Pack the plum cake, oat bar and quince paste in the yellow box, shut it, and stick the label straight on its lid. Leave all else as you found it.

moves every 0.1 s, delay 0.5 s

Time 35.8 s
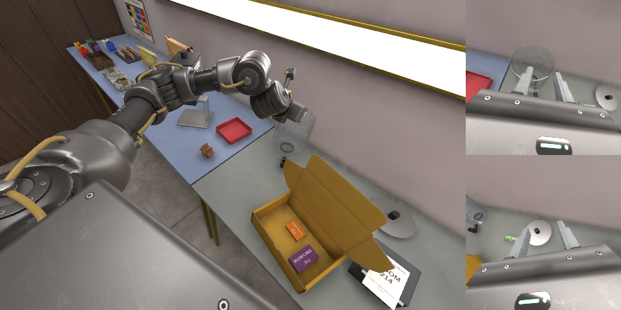C549 R650606288529557577594500465054e652571171 L560598381558557558571500429041e464566361

L500500500 B493501419
B494501419
B494501421
B494501424
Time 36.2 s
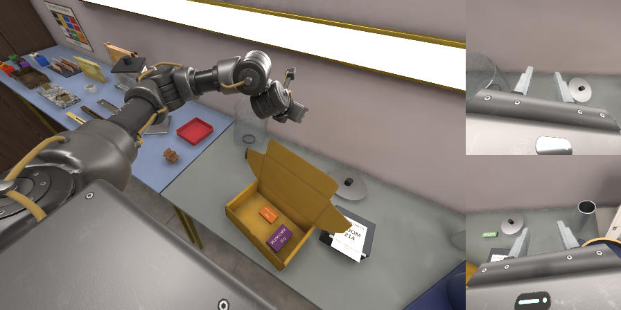C549 R650605288529557576593500464054e653571176 L560598381558557558571500429041e461566361

B494501430
B495501433
B495501439
R499500501 B496501445
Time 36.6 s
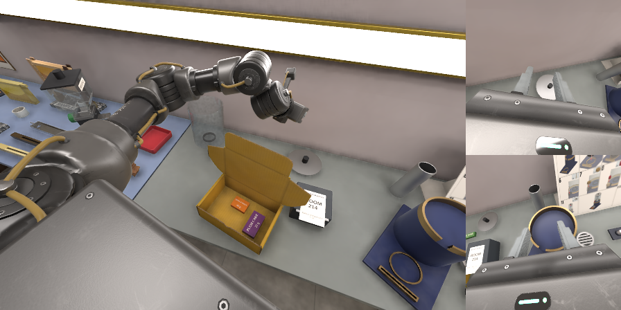C549 R650605288529557576593500464054e653571176 L560598381558557558571500429041e461566361

L498500501 B496501451
B497501457
R499499501 B497501465
B498501474
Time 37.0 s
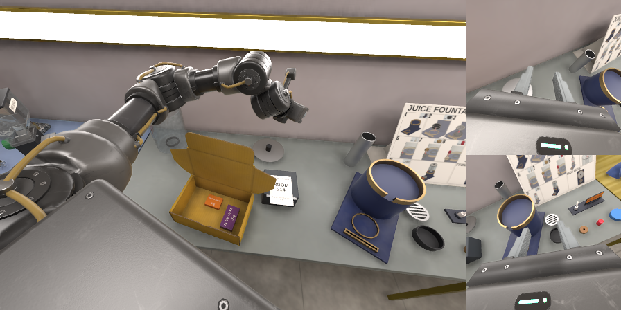C549 R650605288529557577593500464054e652571173 L560598381558557558571500430041e464566362

R499500502 L499500500 B499501482
R499500502500499500500 L498500501 B500501491
hold
hold
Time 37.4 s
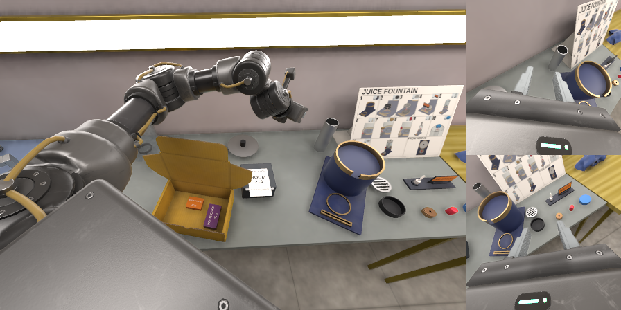C549 R650606288529557577593500464054e653571175 L560598381558557558571500430041e462566361

hold
hold
L489505500497501501500
L475511500494503502500
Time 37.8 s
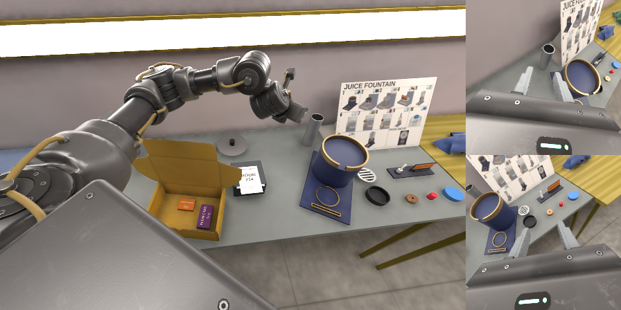C549 R649605289529557577594500465054e653571177 L559598382557557558571500430041e460566361

L460517500491504503500
L451521500489506503500
L449523501489507503500
L450525502491507503500
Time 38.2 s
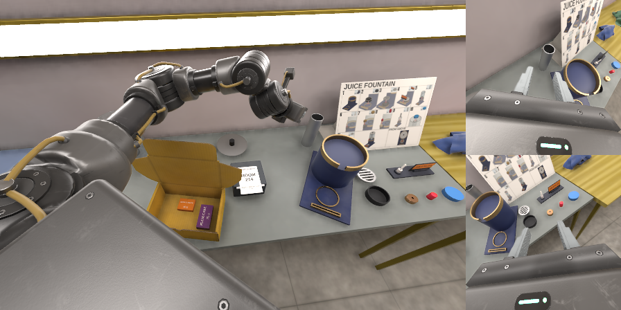C549 R649606288528557577594500465054e653571177 L558599381558559557571500429041e458566361

L452526503493508501500
L453528504495509500500
L453529505498509499500
L454530506500509498500
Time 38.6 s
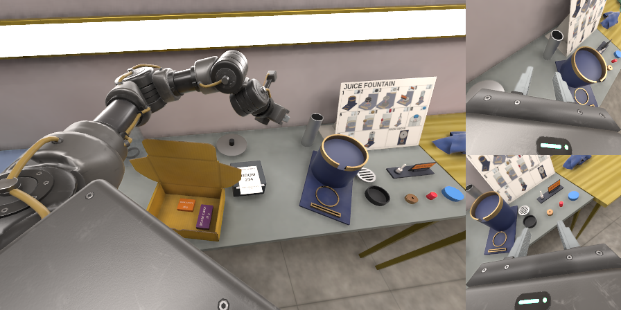C549 R650605288528557577594500465054e654571176 L539607382559568544565492424041e438568359

L455529505501509497500
L455529504502509497500
L455529502503509497500
L454530499504509496500
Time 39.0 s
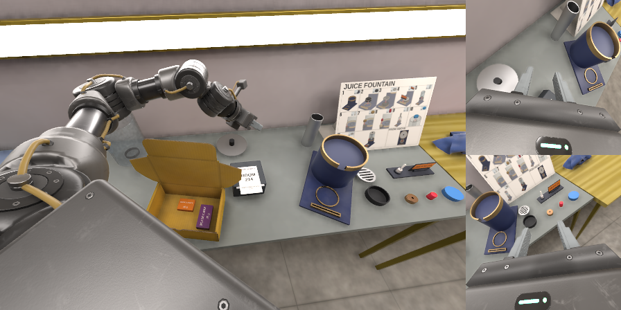C549 R649605288528557577594500465054e653571176 L522617383562572532557487419041e415572351

L453530497506508496500
L453529495507507496500
L455528494508507496500
L456528493508507496500
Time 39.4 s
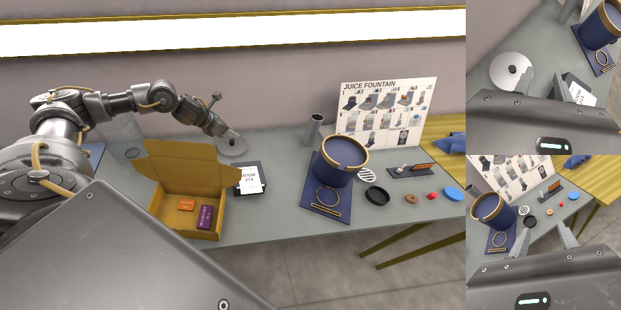C549 R650605288528557577594500465054e653571176 L501631385569568524544487411041e398572341

L464523494507506497500
L473516496505504498500
L485509498
hold
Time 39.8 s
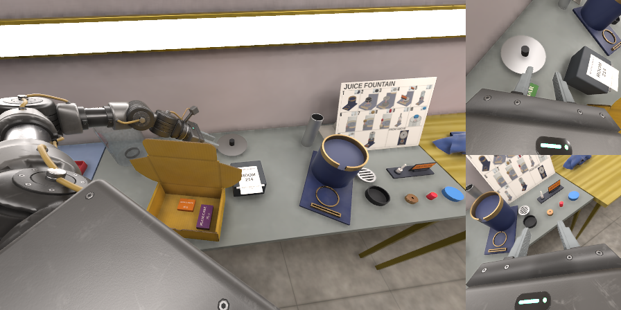C549 R650605288528557577594500465054e654571176 L484642383575563522534493406041e386570332

L501500499500500500500
hold
hold
L505507501500501500500
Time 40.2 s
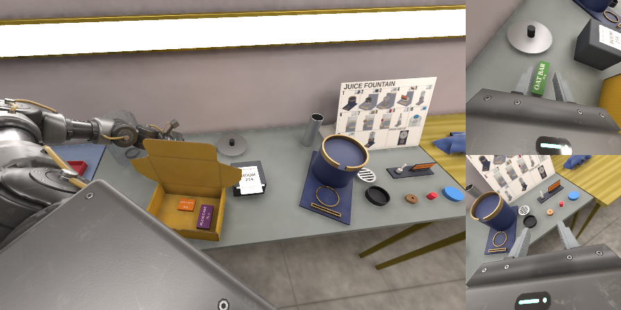C549 R650605288529557577594500465054e654571176 L469651381579558522527500404041e383569328

L510514502500502500500
L513519502500503500500
L514519503500504500500
L513518502500503500500
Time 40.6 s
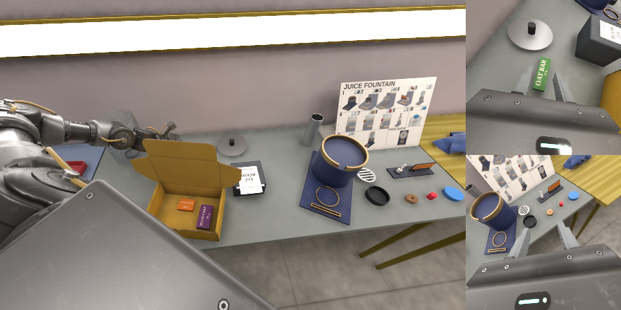C549 R650605288529557577594500465054e653571176 L469651381579558522527500404041e383569328

L511516502500502500500
L506510501500502500500
L502503500500501500500e504500504
hold
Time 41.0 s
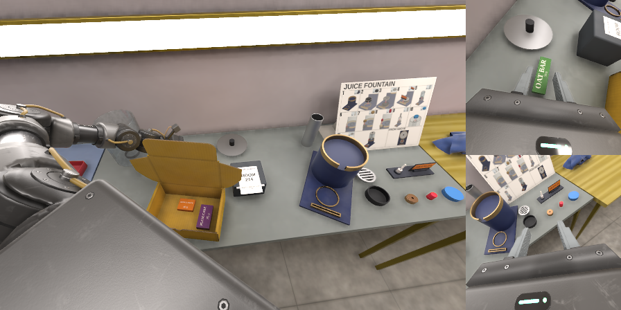C549 R650605288529557577594500465054e653571176 L473657382580557519523500403041e387576331

L500499500500500500497
hold
hold
L500500500500500500497
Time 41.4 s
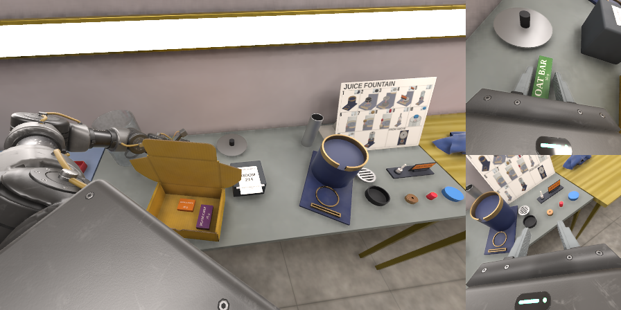C549 R650605288529557577594500465054e653571176 L477662382580557516520500402041e391580333

hold
L500500500500500500497
hold
L500500500500500500497
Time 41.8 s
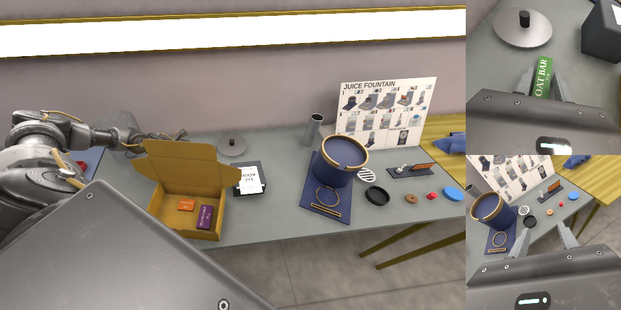C549 R650605288529557577594500465054e653571176 L477662382580557516520500402038e391579333

hold
hold
hold
hold
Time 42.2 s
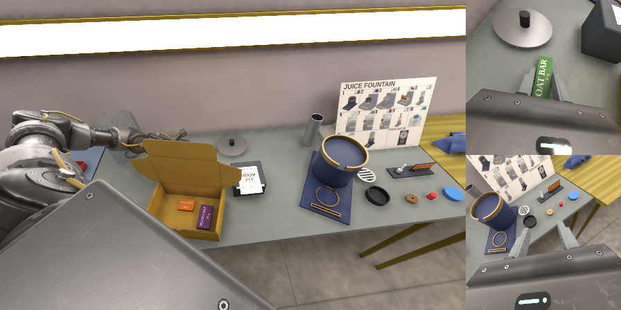C549 R650605288529557577594500465054e653571176 L477662383580557516520500402032e391579333

L498487499500499500500
L495473499
L494460503499497502500
L495453505498494503500
L497447509497491504500
L497446511497489505500
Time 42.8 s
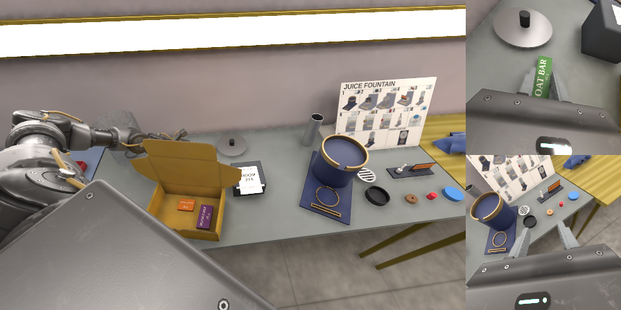C549 R650605288529557577594500465054e653571176 L477660382580557516520500402030e390578332

L498445513497488505500
L498446513496488505500
L498445513496488505500
L498447512497489505500
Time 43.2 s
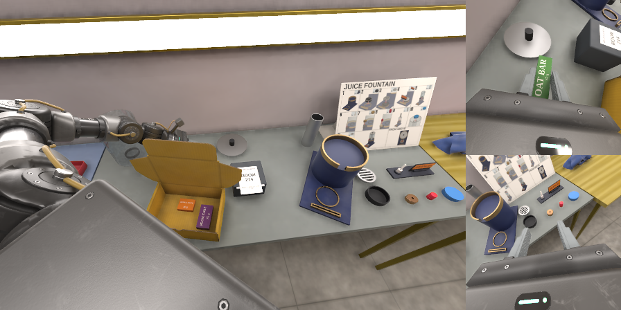C549 R650605288529557577594500465054e653571176 L475645384577560520526499404030e384566330

L498456510497490505500
L499467507498493504500
L500483504499496502500
hold
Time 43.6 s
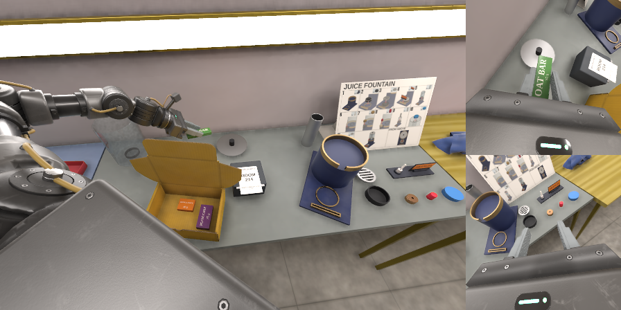C549 R650605288529557577594500465054e653571176 L474619390567568531545496411030e381557329

L500500500
hold
hold
hold
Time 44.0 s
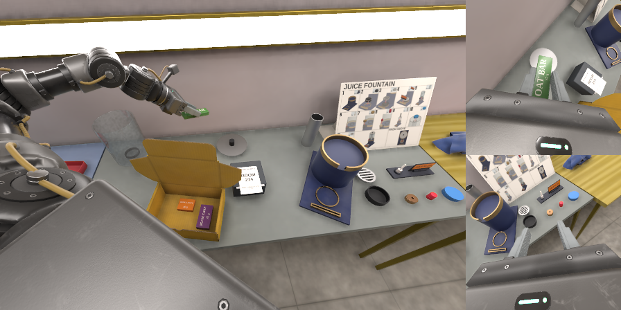C549 R649605288529557577594500465054e653571176 L473605393560572536554497416030e383555330

B499500501
B495500508
B487500521
R499499499 L498499499 B478499539
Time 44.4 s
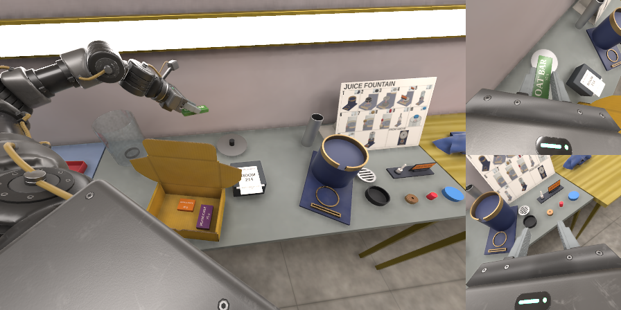C549 R650605288529557577594500465054e653571176 L473604393559572536555497416030e383555330

R497497498 L496498497 B470498559
R496497499 L494498497 B463497573
R497498501 B458496580
R498499500 L498499499 B456495582
B454495584
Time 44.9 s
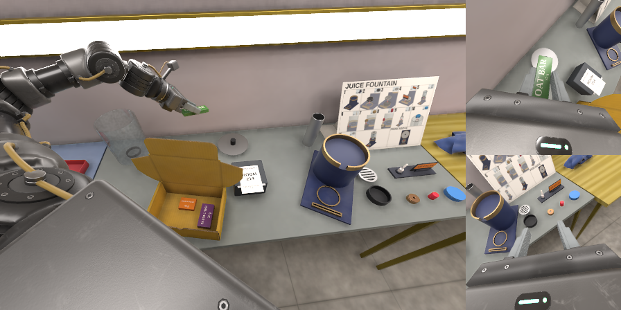C549 R649606288528558577594500465054e652571176 L473605393559572536555497416030e379555327

B456495578
B459495571
B465496561
R502501500 L502500500 B472496546
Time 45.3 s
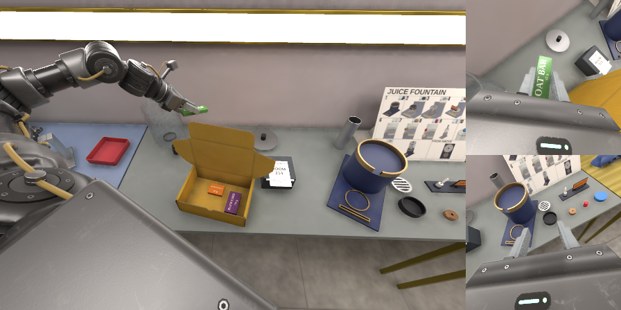C549 R649605289529557577594500465054e654572177 L473605393559572536555497416030e383555330

B479497532
R503502500 L504500501 B489497515
R502501499 L504500501
hold
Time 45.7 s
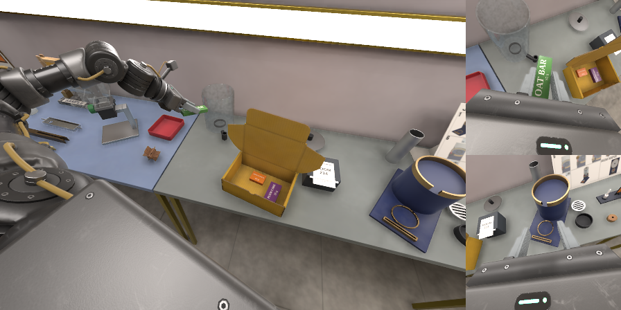C549 R649605289529557577594500465054e655572178 L473604393560572536555497416030e383555331

hold
hold
hold
hold
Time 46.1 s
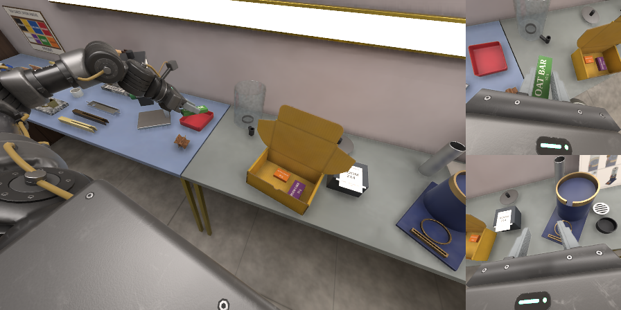C549 R650605289529557577594500465054e654571177 L473604393560572536555497416030e384555331

hold
hold
hold
hold
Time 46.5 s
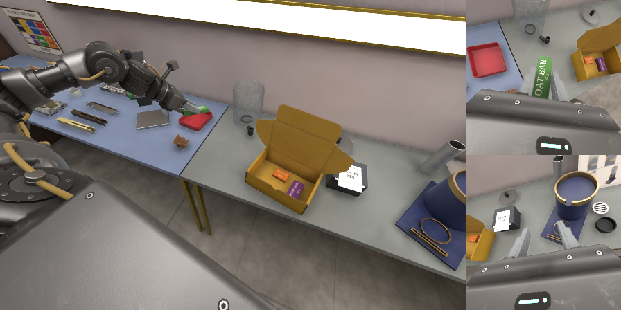C549 R649605289528557577594500465054e653571177 L473604393559572536555497416030e383555330

L509503494500498501500 B500500500
L521508489499497501500
L534514484498495502500
L541518480498493503500
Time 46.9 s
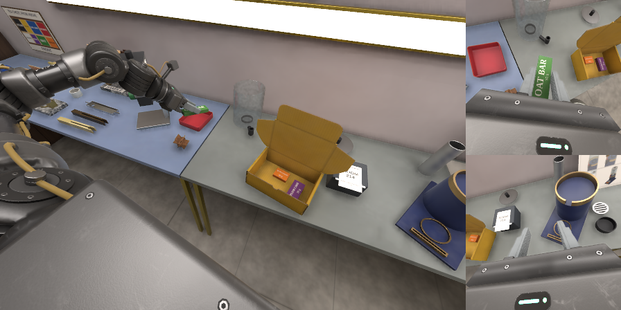C549 R649605289528557577594500465054e653571176 L473604393559572536555497416030e382555330

L545518478498493504500
L545518478498493503500
L545518478498493503500
L544518477498493503500e557516529
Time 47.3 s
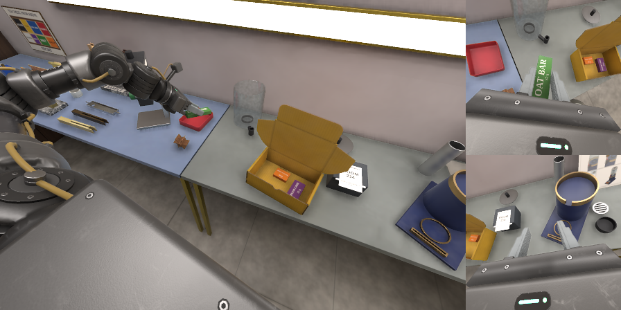C549 R649605289529557577594500465054e654571177 L481608389557573538558496419030e387559335

L545518477498493503500e561503529
L546518477498493503500e568493527
L544518478498493504500e571485524
L544518477497493504500e575480519
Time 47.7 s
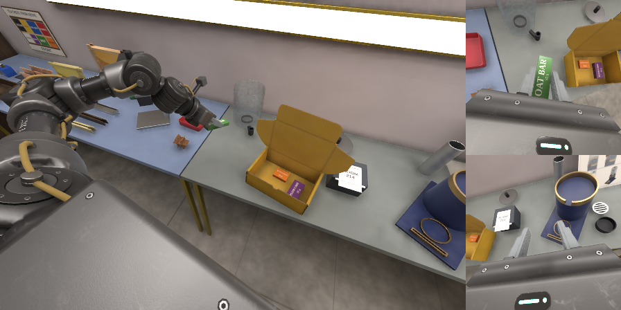C549 R649605289529557577594500465054e653571177 L497615381550577541566497425030e405568347

L544518477497492503500e578476513
L542517477498492503500e577477507
L535514481498494503500e566479499
L525511486498496502500e546483497
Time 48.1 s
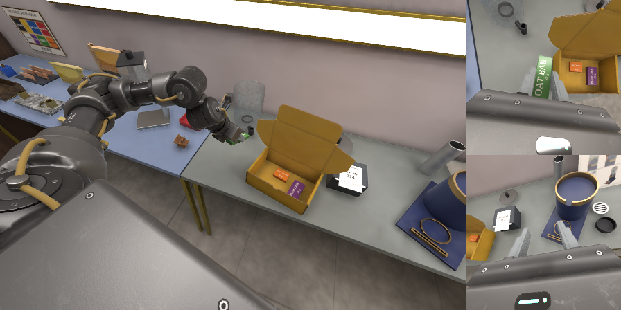C549 R649605289529557577594500465054e653571177 L516622371542580543573498432030e432567358

L512506493
L503502498500499500500
hold
hold
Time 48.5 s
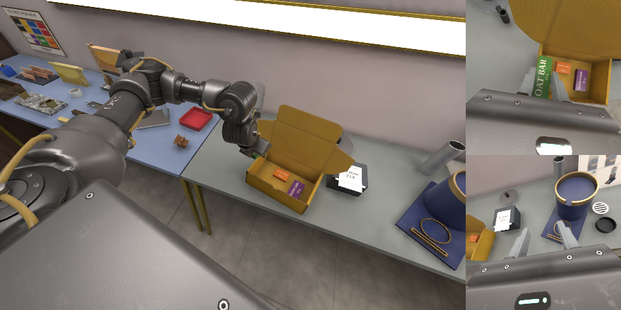C549 R649606289529557577594500465054e653571177 L534630362534583545580500440030e463558361

hold
L502512501497500502500e502499500
L503526504495500504500e504504500
L504536507493500505500e504515498
